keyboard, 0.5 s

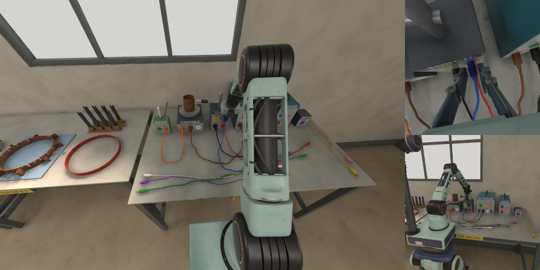R 149 572 696, -3 91 41, 100 0 7, 26. Base. Head -4 46. Camera 1481, 0 72 70, 100 0 0

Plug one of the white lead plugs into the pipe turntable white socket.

> a8 r25 s27 q3
